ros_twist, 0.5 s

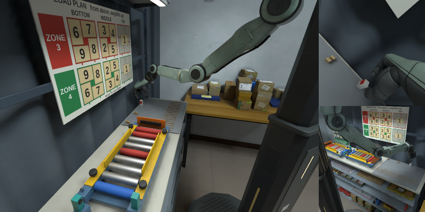R 755 329 940, 17 -11 -98, 56 83 0, 26, tips 19 25 149, 20 87 150, 8 52 89, -13 48 80. Base. Camera -343 676 1385, 83 -38 -41, -41 -91 2

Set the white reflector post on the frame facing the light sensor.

twist: {linear: {x: -0.001, y: -0.002, z: -0.044}, angular: {x: 0.00, y: 0.00, z: -0.02}}
gripper: {position: 0.018}
thumb: {thumb_x: 0.000, thumb_y: 0.011, thumb_z: 0.000}
index: {index_x: 0.000, index_y: -0.010, index_z: 0.000}
middle: {middle_x: 0.000, middle_y: 0.000, middle_z: 0.000}
ring: {ring_x: 0.000, ring_y: 0.000, ring_z: 0.000}
cmd_vel: {linear: {x: 0.000, y: 0.000}, angular: {z: 0.000}}
